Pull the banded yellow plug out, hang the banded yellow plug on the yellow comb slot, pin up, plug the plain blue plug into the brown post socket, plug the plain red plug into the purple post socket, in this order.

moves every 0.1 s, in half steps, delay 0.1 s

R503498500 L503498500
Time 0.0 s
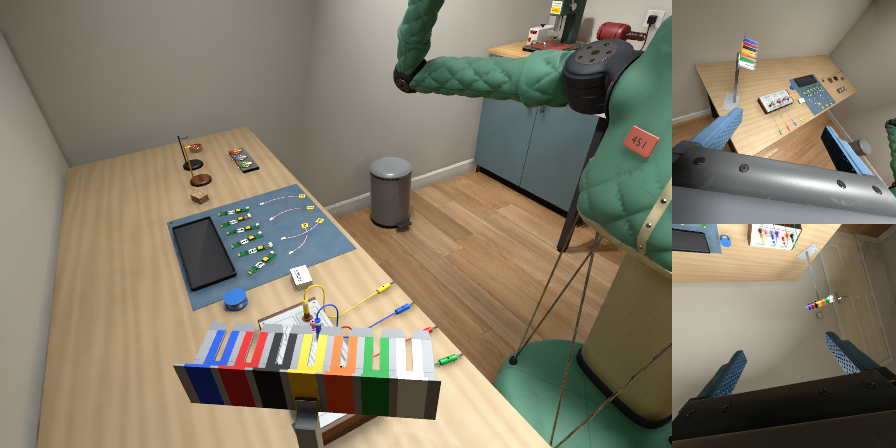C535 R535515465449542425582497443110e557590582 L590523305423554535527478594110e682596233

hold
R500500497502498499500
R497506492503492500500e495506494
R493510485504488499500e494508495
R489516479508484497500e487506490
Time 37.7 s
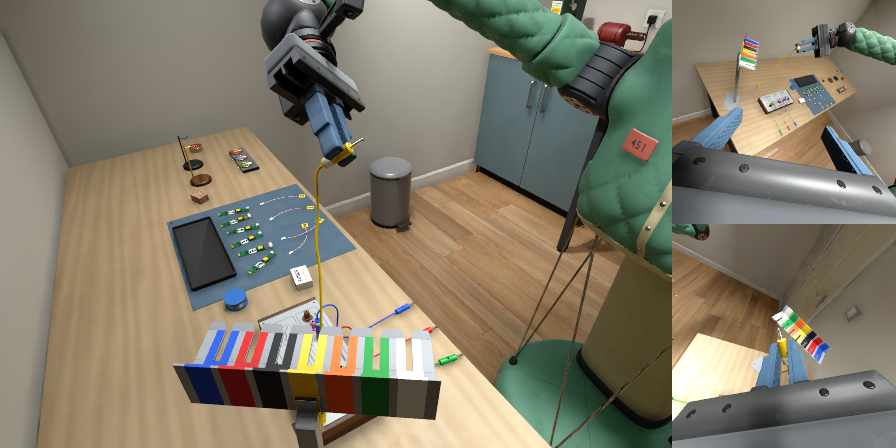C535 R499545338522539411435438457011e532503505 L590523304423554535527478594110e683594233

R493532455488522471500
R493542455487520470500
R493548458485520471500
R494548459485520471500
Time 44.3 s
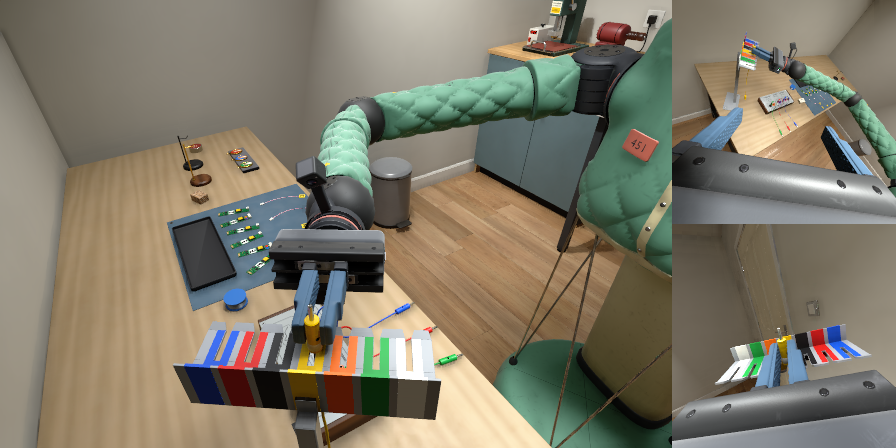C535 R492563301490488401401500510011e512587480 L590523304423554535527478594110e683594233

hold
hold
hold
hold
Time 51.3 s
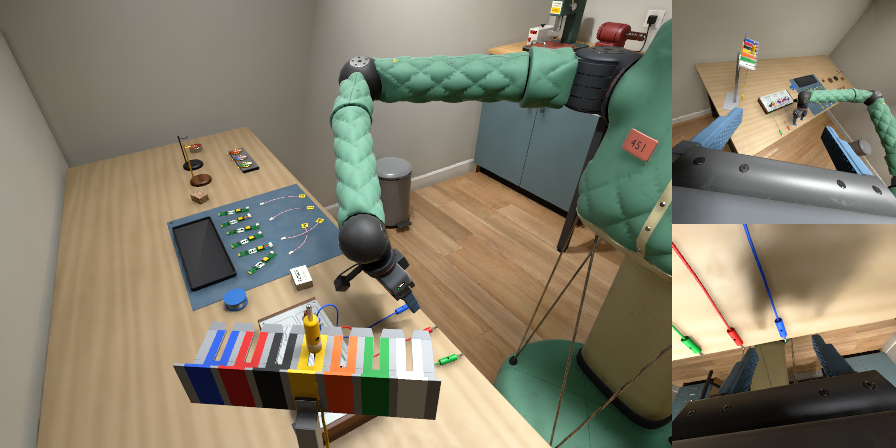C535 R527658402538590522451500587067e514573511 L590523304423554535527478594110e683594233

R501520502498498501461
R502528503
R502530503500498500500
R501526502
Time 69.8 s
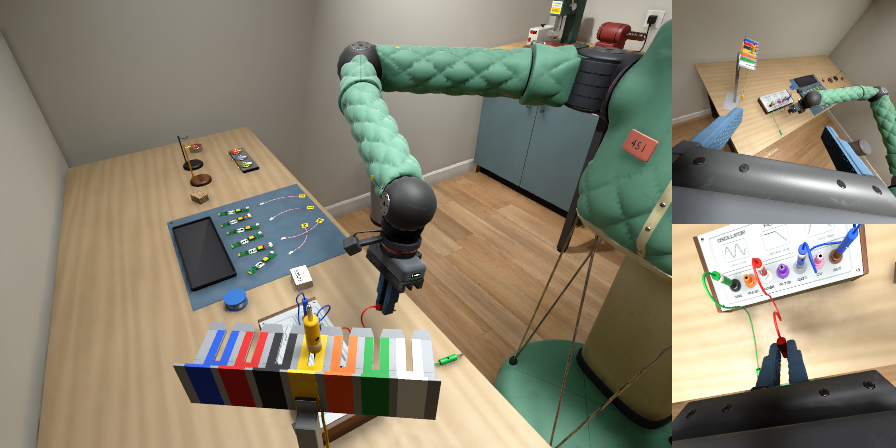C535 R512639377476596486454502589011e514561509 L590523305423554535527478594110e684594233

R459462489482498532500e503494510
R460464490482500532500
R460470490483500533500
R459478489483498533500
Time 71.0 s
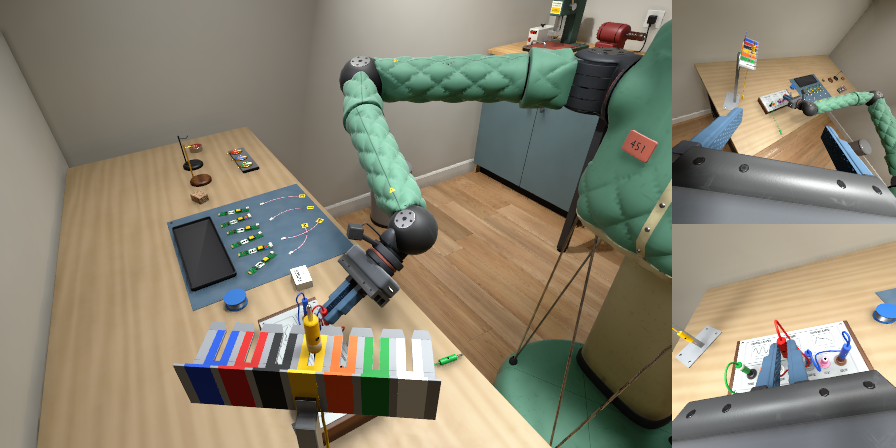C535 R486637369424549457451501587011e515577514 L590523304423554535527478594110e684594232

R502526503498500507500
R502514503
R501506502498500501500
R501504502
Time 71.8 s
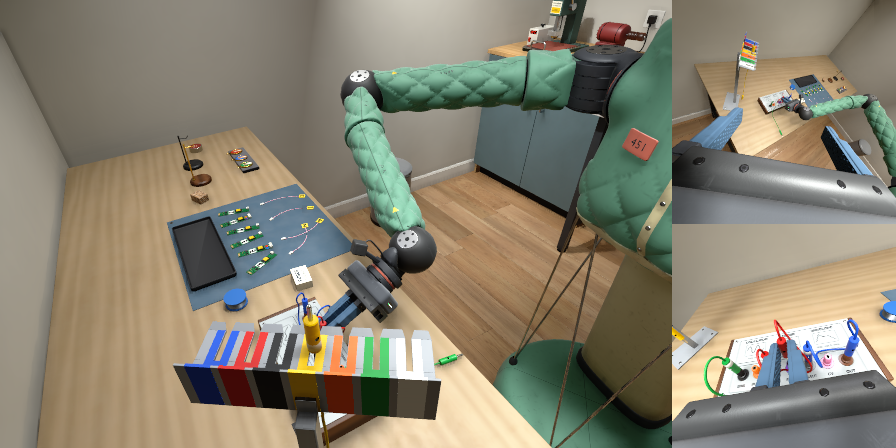C535 R486643369422544455450500587011e515582514 L590523304423554535527478594110e684594233

hold
hold
R502498506
R504500505
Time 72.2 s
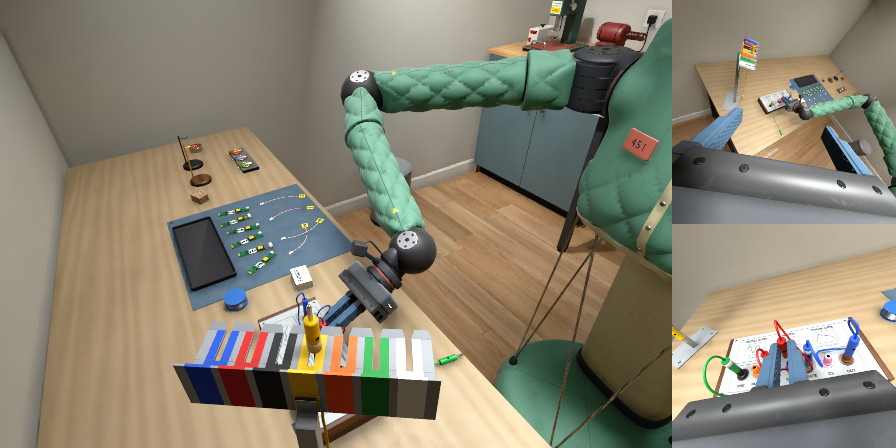C535 R486644369422544455450500587011e515582514 L590523304423554535527478594110e684594233

R502504503
R502506503
R502508503
R502506503
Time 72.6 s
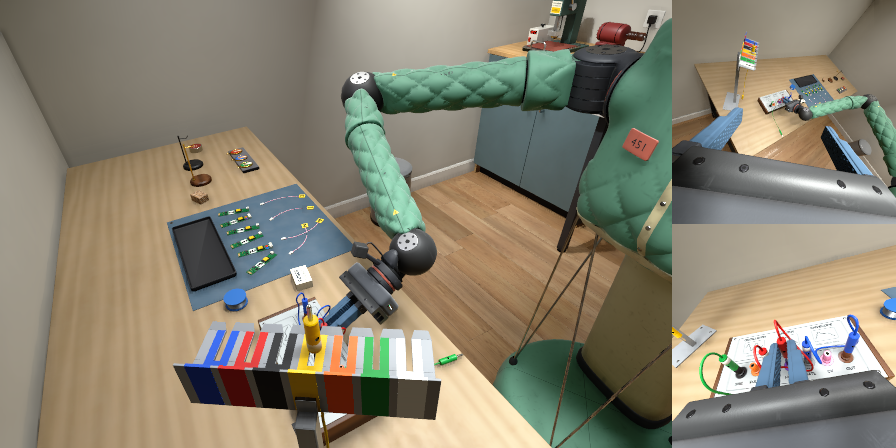C535 R486645370422544455450500587011e515583514 L590523304423554535527478594110e684594233

R502506503
R502502503
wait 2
R502502503
R502504503
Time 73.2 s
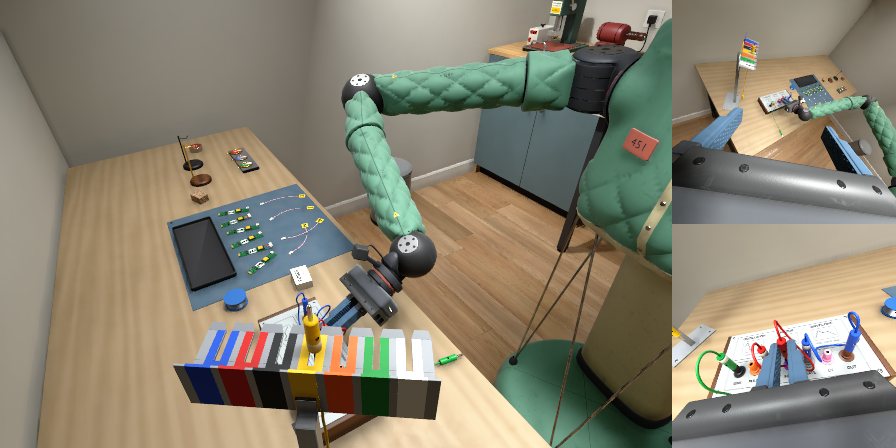C535 R486646370422543455450500587011e515584514 L590523304423554535527478594110e684594233

R501508502
R501512502
R501512502e497502490
R501514502
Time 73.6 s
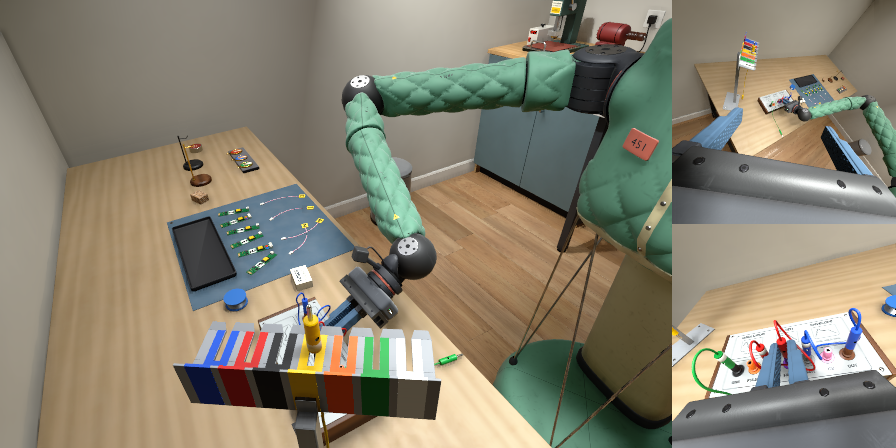C535 R486648370422543455450500587011e515585514 L590523305423554535527478594110e684594233

R501516502
R500518503
R500520503
R501520502
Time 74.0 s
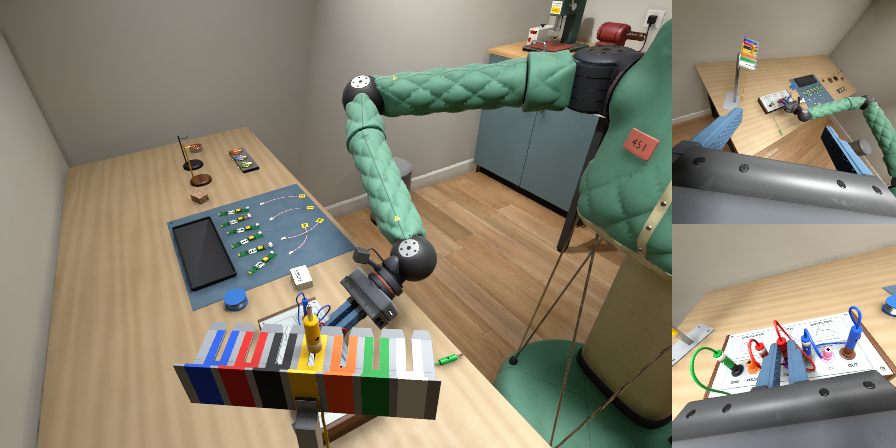C535 R486649370422543455450500587011e515586514 L591523304423554535527478594110e684594233

R502516503
hold
hold
R502506503
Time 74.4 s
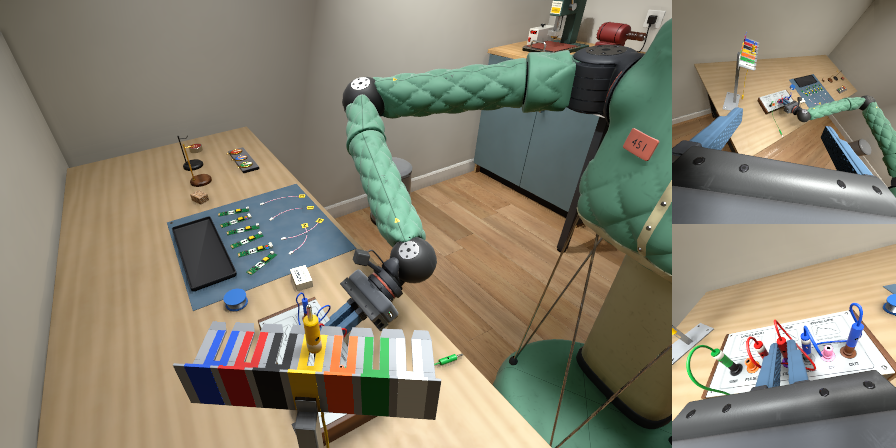C535 R486649370421542455450500587011e515586514 L591523304423554535527478594110e684594233

R502498503
R502496503
hold
R502496503
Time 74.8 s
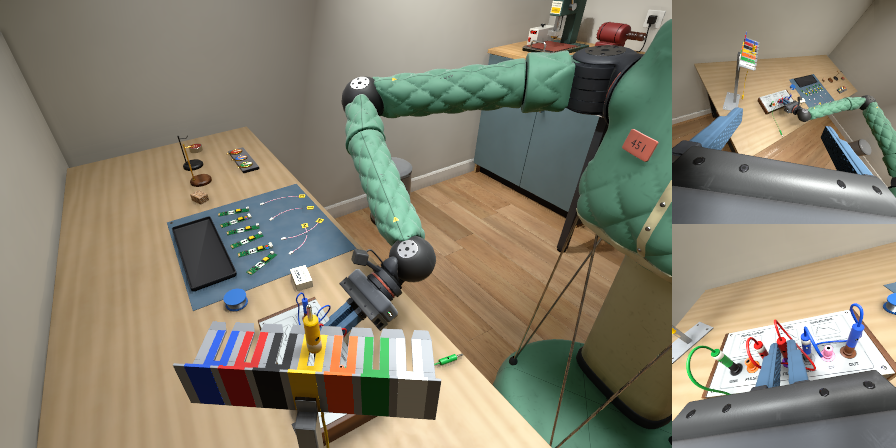C535 R486649370422544455450500587011e515586514 L590523304423554535527478594110e684594233

hold
hold
R502498503
R502498503500500500510
hold
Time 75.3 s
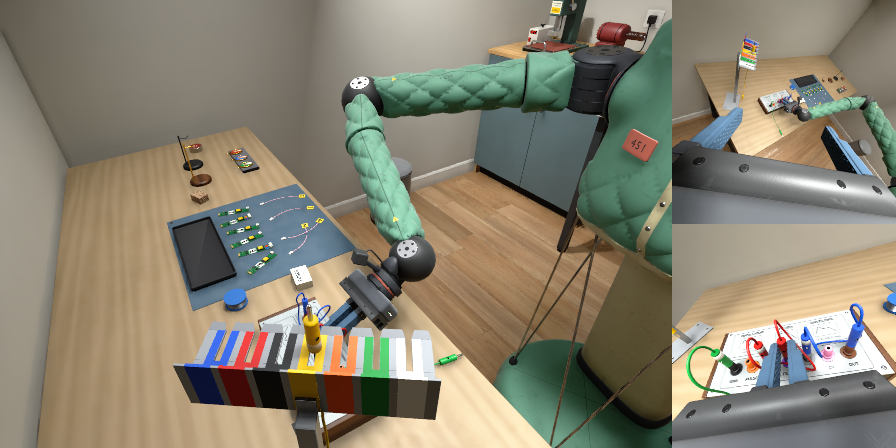C535 R486649370422544455450500587011e515586514 L590523304423554535527478594110e684594233

hold
hold
hold
R504496505
R510494507
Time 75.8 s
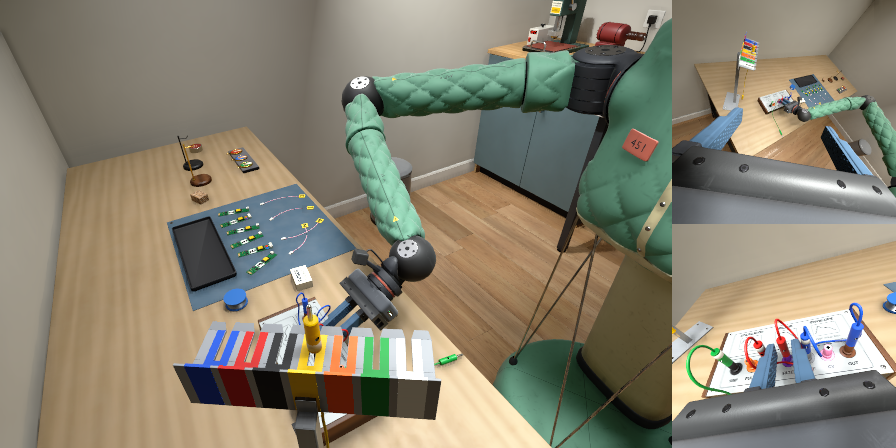C535 R487649370422544455450500587021e515586514 L590523304423554535527478594110e684594233

R524484515e500490503
R538474524502500499500e502486509
R552460531504500492500e502470516
R556452533509500483500
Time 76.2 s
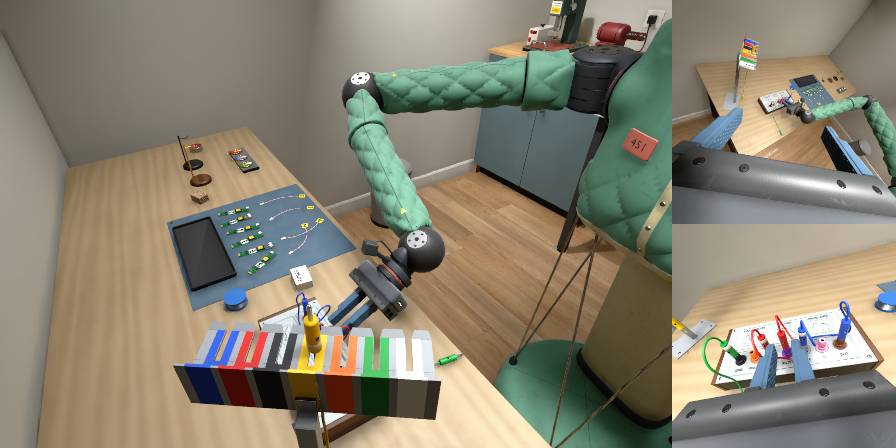C535 R494644374423547456450500587021e516582518 L590523305423554535527478594110e684594233

R550446529515500476500
R541446524518500471519
R537444522518500468500e502426499
R536446520518500468500
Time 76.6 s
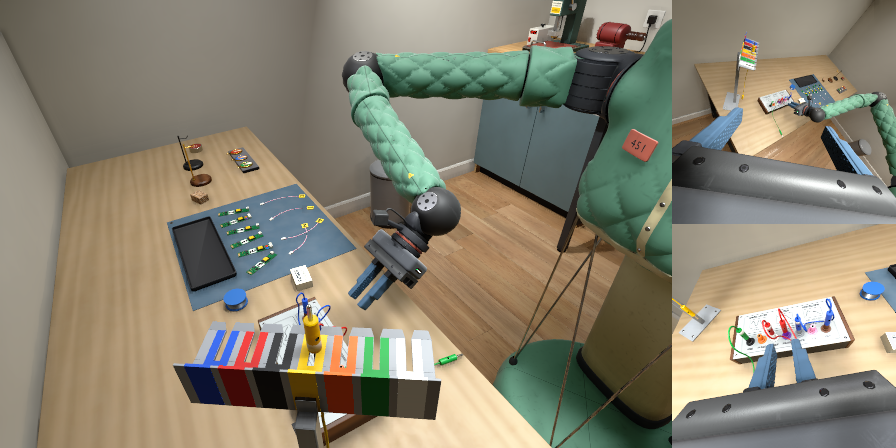C535 R503633380434566462450500587040e517568521 L590523304423554535527478594110e684594233

R532454518517500472500
R525466516511500479500
R513476510507500487500
R506488505
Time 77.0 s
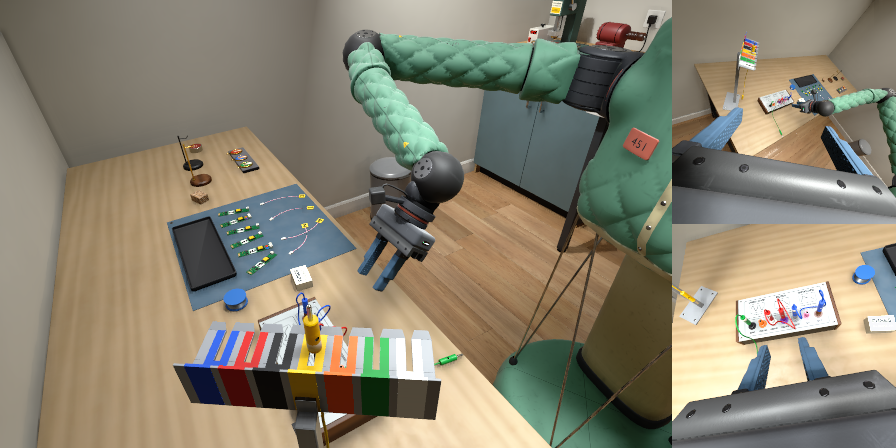C535 R509626383446578469450500587040e518559522 L590523304423554535527478594110e684594233

R504494502500500497500
hold
hold
hold
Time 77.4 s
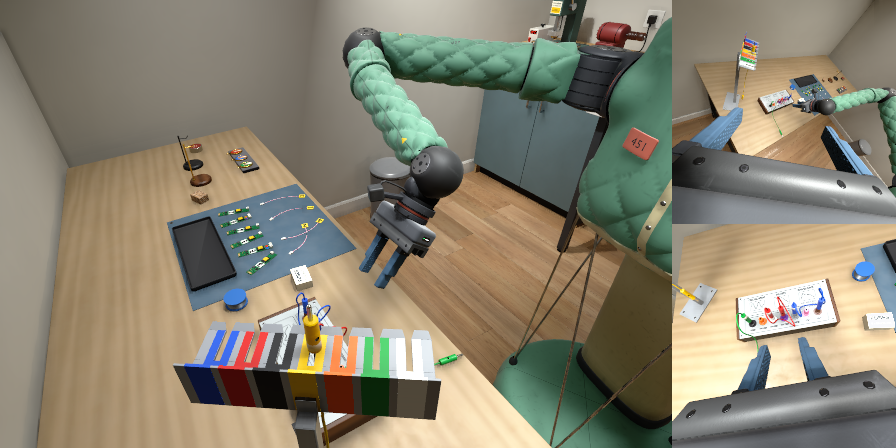C535 R509625382447579469450500587040e518558522 L590523304423554535527478594110e684594233

hold
hold
hold
hold
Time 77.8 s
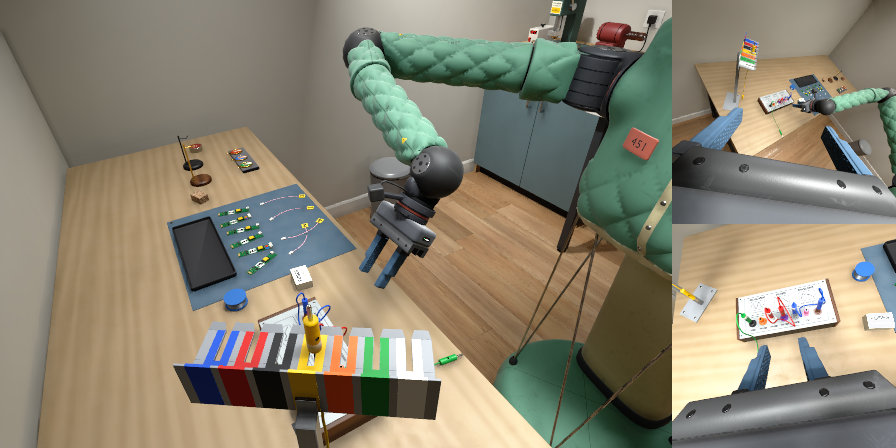C535 R509625382447579469450500587040e518558522 L590523304423554535527478594110e684594233

hold
hold
hold
hold
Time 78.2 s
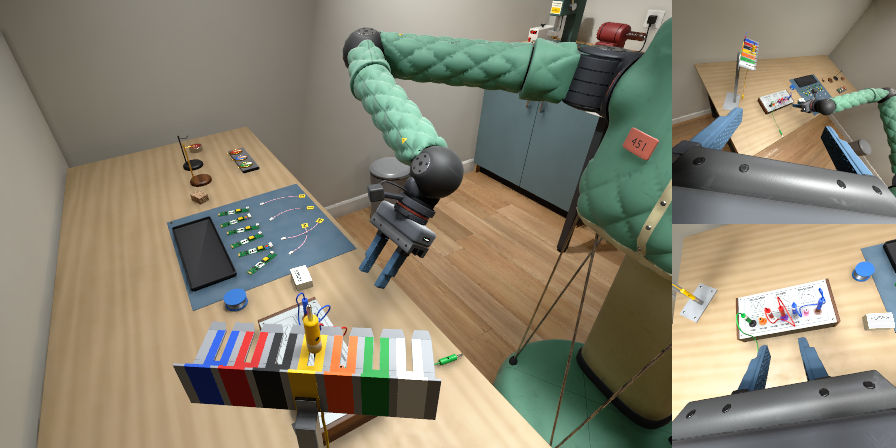C535 R509625382447579469450500587040e518558522 L590523304423554535527478594110e684594233

done
